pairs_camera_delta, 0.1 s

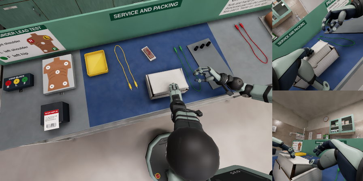R 321 -73 699, -91 22 34, -35 -85 -39, 21, tips 13 22 104, 20 56 105, 5 56 105, -8 34 55. L 221 37 708, 25 16 96, 12 97 -19, 81, tips 13 29 91, 18 -108 92, 4 -109 92, -10 -110 89. Base. Camera 779, -2 -30 -95

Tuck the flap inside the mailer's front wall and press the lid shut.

R: position x=+6 y=-23 z=-16 rotation rx=+1.1 ry=+9.7 rz=-6.6 grip=-1 thumb thumb_x=+0 thumb_y=+1 thumb_z=+0 index index_x=+0 index_y=+1 index_z=+0 middle middle_x=+0 middle_y=+0 middle_z=+0 ring ring_x=+0 ring_y=+0 ring_z=+1 | L: position x=-7 y=+9 z=+9 rotation rx=-0.3 ry=+0.0 rz=-0.1 thumb thumb_x=+0 thumb_y=+0 thumb_z=+0 index index_x=+0 index_y=+1 index_z=+0 middle middle_x=-1 middle_y=+1 middle_z=+1 ring ring_x=-1 ring_y=+2 ring_z=+1 | base forward=+0 left=+0 turn_left=+0.0
